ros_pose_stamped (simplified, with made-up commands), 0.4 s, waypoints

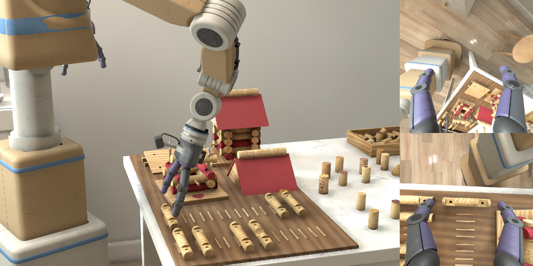R 189 -319 66, -34 14 -93, 39 92 0, 126, tips 0 -71 146, 0 71 147. L 299 301 270, 0 0 -100, 98 18 0, 126, tips 0 75 146, 0 -74 147. Base. Camera -611 -1517 658, 57 77 -29, 80 -60 -1
right_pose: {position: {x: 0.1885, y: -0.3186, z: 0.0660}, orientation: {x: -0.197, y: -0.962, z: -0.037, w: 0.187}}
right_gripper: {position: 0.1255}
right_thumb: {thumb_x: 0.0000, thumb_y: -0.0715, thumb_z: 0.1459}
right_index: {index_x: 0.0000, index_y: 0.0706, index_z: 0.1469}
left_pose: {position: {x: 0.2988, y: 0.3009, z: 0.2703}, orientation: {x: 0.642, y: 0.767, z: 0.000, w: 0.001}}
left_gripper: {position: 0.1261}
left_thumb: {thumb_x: 0.0000, thumb_y: 0.0746, thumb_z: 0.1460}
left_index: {index_x: 0.0000, index_y: -0.0740, index_z: 0.1466}
base: {forward: 0.0000, left: 0.0000, turn_left: 0.000}

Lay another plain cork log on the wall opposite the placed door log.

right_pose: {position: {x: 0.1891, y: -0.3182, z: 0.0259}, orientation: {x: -0.197, y: -0.962, z: -0.037, w: 0.186}}
right_thumb: {thumb_x: 0.0000, thumb_y: -0.0713, thumb_z: 0.1465}
right_index: {index_x: 0.0000, index_y: 0.0710, index_z: 0.1468}
left_pose: {position: {x: 0.2987, y: 0.3008, z: 0.2703}, orientation: {x: 0.642, y: 0.766, z: 0.000, w: 0.001}}
